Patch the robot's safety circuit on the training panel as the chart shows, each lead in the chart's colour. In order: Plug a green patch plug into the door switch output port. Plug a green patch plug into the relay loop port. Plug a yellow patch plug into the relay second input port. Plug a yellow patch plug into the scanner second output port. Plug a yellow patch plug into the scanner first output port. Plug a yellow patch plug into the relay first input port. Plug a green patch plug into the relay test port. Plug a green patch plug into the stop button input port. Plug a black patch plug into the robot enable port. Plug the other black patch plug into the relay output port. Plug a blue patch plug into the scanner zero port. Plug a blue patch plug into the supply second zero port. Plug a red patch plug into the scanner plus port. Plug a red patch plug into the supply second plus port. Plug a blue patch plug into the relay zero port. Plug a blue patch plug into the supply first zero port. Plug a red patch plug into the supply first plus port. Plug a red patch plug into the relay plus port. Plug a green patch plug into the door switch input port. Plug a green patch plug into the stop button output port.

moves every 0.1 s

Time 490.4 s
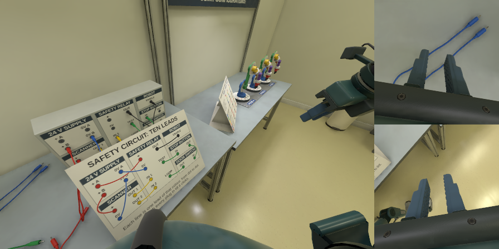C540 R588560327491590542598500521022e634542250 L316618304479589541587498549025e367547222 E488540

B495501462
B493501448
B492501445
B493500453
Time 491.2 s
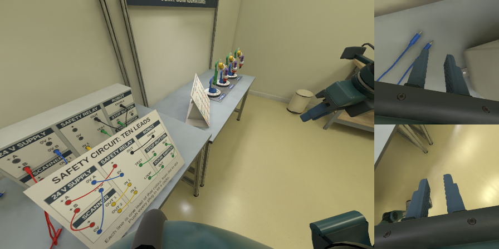C540 R588560327491590542598500521022e634542250 L316618304479589541587498549025e367547221 E488540

hold
hold
hold
hold
E503500
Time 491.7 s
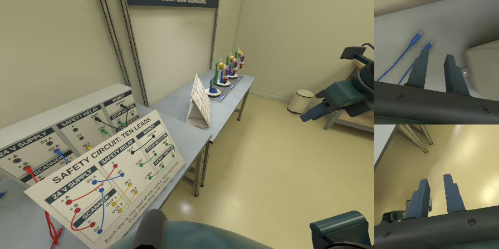C540 R588560327491590542598500521022e634542250 L316618304479588541587498549025e367547222 E488540

E522500
E552500
E587500
E614500
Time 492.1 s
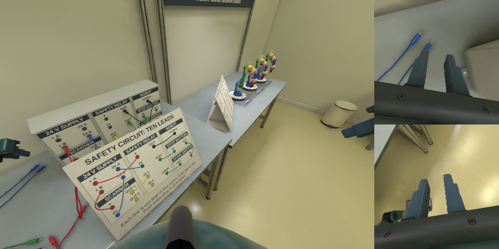C540 R608560304501590543600500498022e636542219 L339618345489588545596498528025e369547253 E501540

E628500
E625500
E605500
E572500
